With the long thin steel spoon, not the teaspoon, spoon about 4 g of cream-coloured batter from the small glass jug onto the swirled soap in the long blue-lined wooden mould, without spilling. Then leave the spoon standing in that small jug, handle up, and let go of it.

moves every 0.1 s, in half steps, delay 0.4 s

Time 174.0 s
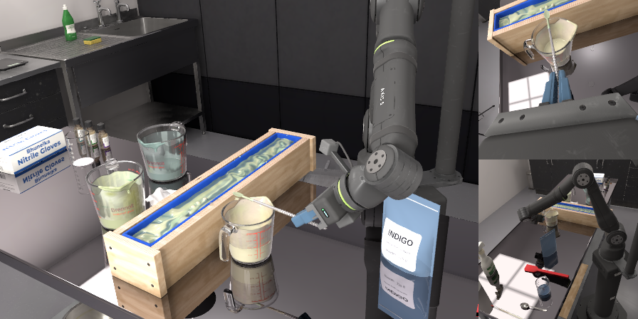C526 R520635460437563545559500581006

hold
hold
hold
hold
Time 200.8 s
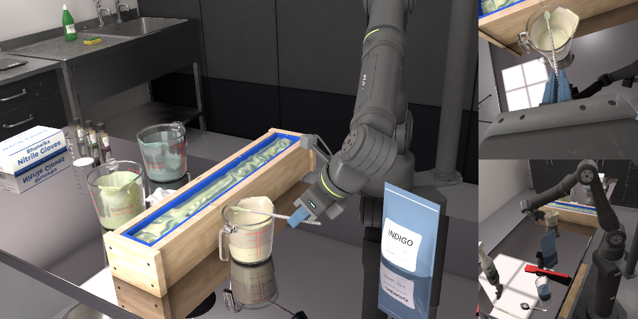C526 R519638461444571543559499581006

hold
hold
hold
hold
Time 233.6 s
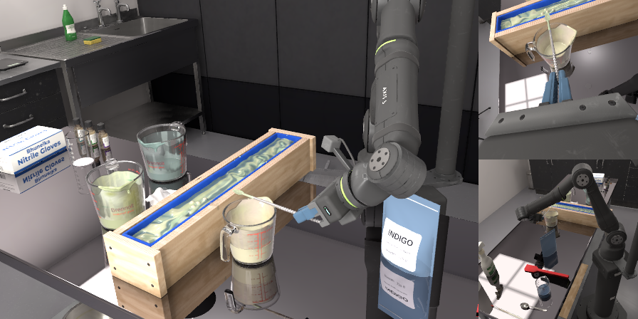C526 R521633459438562548559497580006

hold
hold
hold
hold
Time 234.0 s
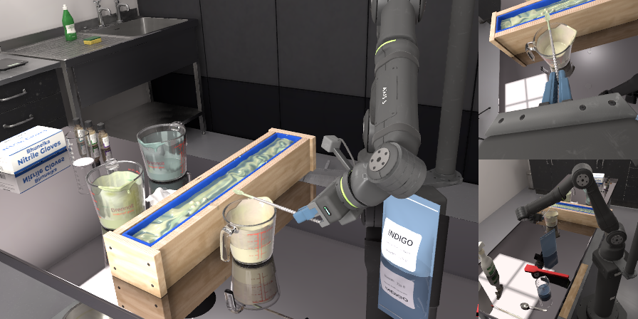C526 R521633459438562548559497580006

hold
hold
hold
hold
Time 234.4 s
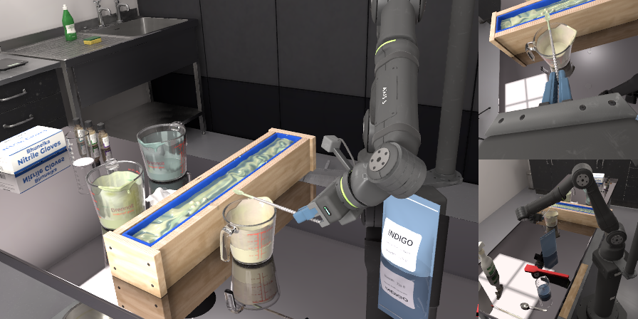C526 R521633459438562548559497580006

hold
hold
hold
hold
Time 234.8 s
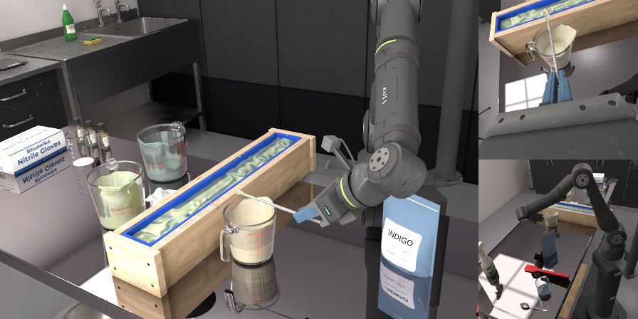C526 R521633459438562548559497580006

hold
R502490500494500492500
R502480498487500482500
R500466500475500469500
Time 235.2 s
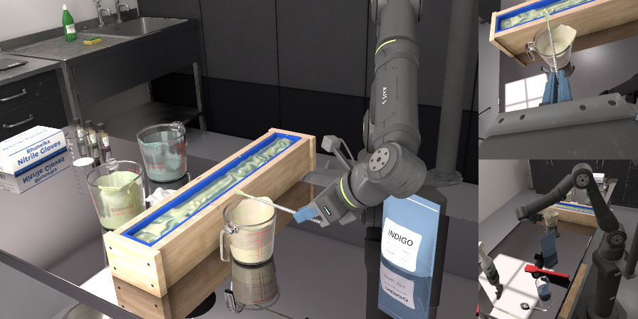C526 R521633459438562548559497580006

R498456500467500459500
R492448506463500451500
R486450510461500449500
R480460515459500449500
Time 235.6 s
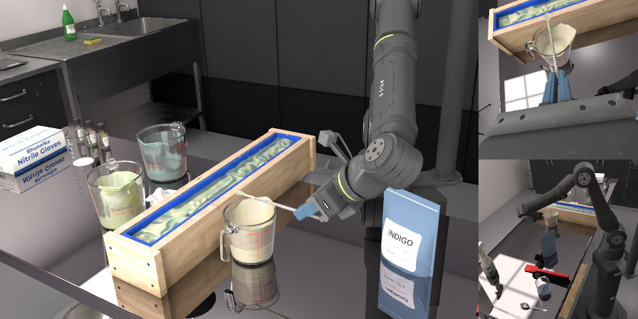C526 R521631459442568545559496581006

R475472519459500449500
R469490523461500447500
R467508523463500449500
R471530519469502459500
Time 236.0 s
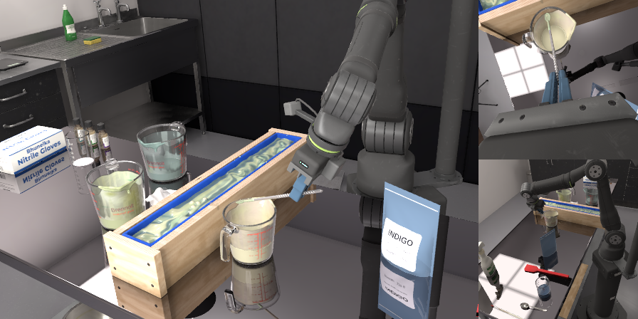C526 R520621460470592525558497581006

R480546515477502469500
R490548508487500482500
R494538506494500492500
R498522502498500498500
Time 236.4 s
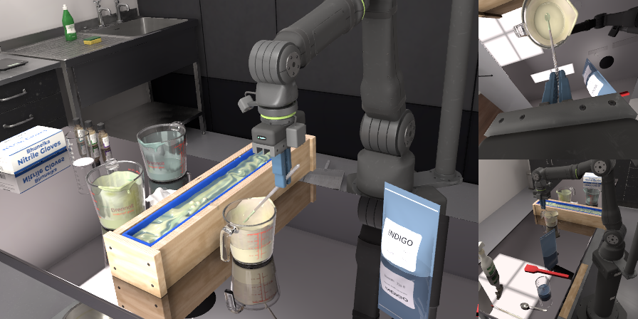C526 R514619465507600496557499582006

R500512500504500504500
R510520490527500533500
R521532481550500563500
R537522469562498584500
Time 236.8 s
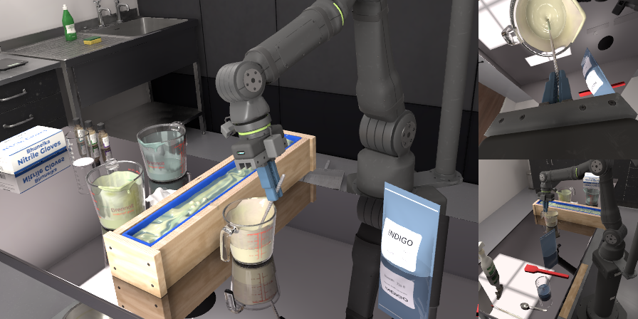C526 R511628467523596484558499582006

R545510465565498592500
R535522473567498594500
R518536485562500586500
R514508490538500557500
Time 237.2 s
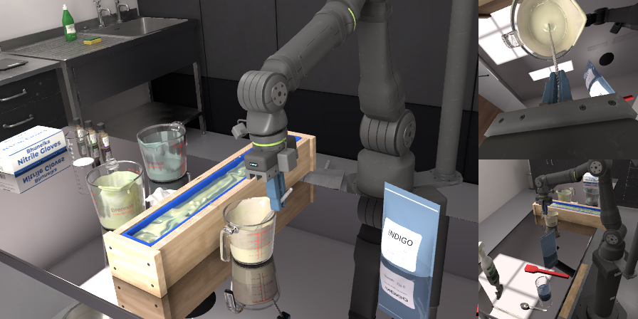C526 R513633465501600503558497581006

R512470492
R506470498
R502490498
hold
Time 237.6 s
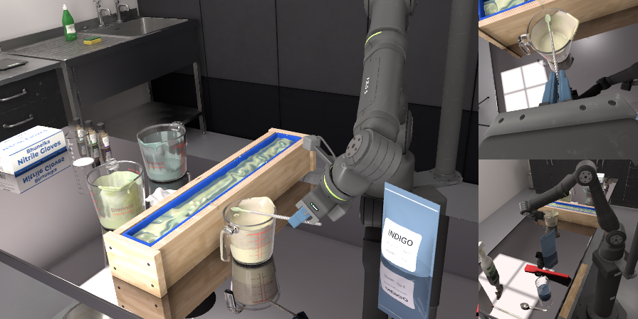C526 R519638460443568545559497580006

hold
hold
hold
hold
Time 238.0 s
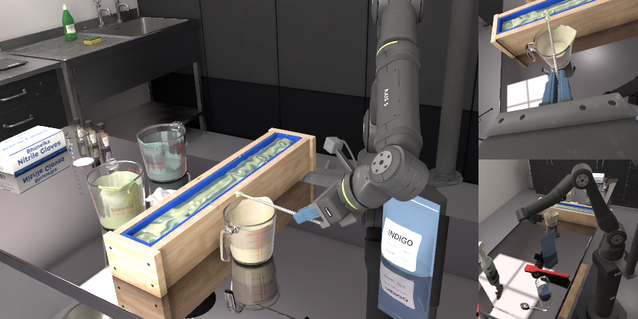C526 R521634459437560548559498580006

hold
hold
hold
hold
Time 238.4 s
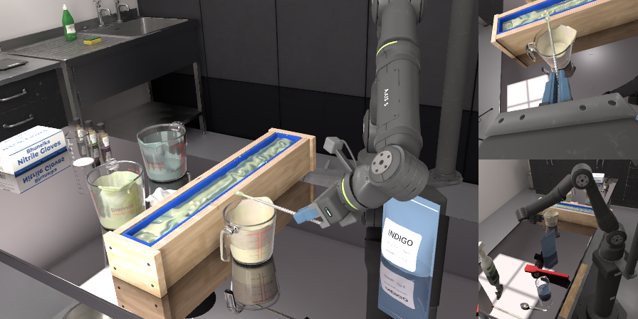C526 R521633459437560548560498580006

hold
hold
hold
hold
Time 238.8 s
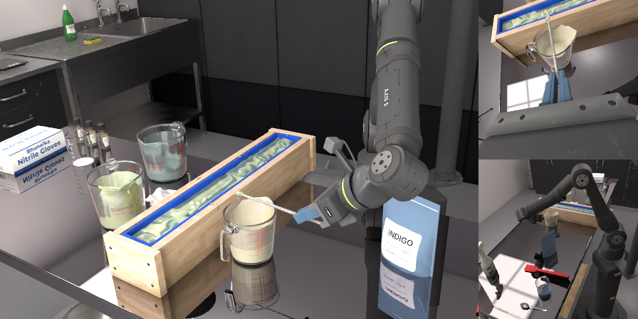C526 R521633459437560548560498580006

hold
hold
R502490500494500492500
R502480498487498482500
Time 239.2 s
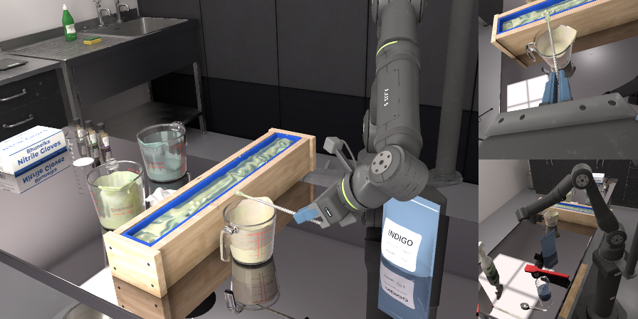C526 R521633459437560548560498580006

R500466500477498467500
R498456502469500457500
R492448506465502453500
R486448510463500449500
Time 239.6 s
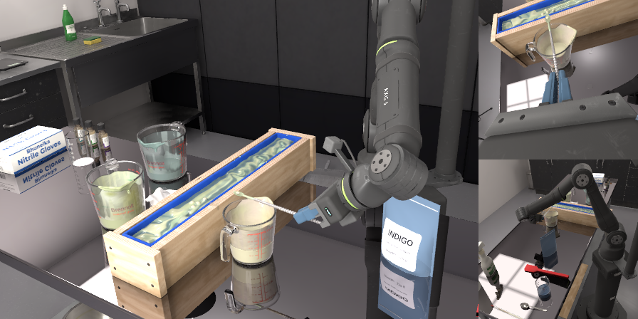C526 R521633459438562548560498580006

R480460513461500449500
R475472517461500449500
R469490521461500447500
R469508523463500451500
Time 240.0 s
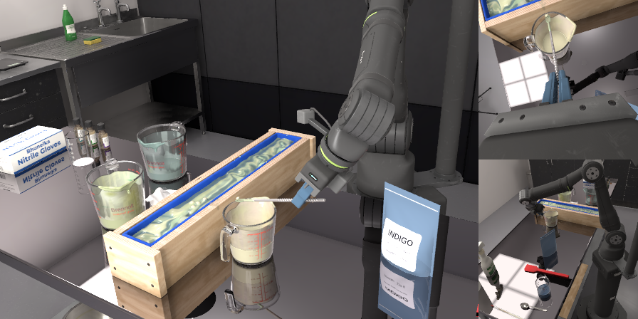C526 R521624460460586532559498581006

R473532521471500459500
R482548515479500471500
R488548508486500484500
R494536504492500490500
